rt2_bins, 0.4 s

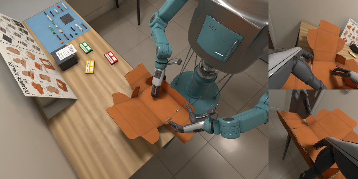R 444 -55 23, -12 9 -99, 93 37 -7, 96, tips 16 -8 123, 21 106 124, 4 107 125. L 509 139 102, -19 -87 -45, -89 -4 45, 96, tips 15 12 123, 21 -104 125, 4 -106 125. Base. Camera 801 225 892, -24 -38 -89, -77 63 -6

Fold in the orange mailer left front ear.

0 128 128 128 128 128 128 32 128 128 128 128 128 128 128 128 129 93 163 118 110 110 149 0 128 128 128 128 128 128 128 128 128 128 128 128
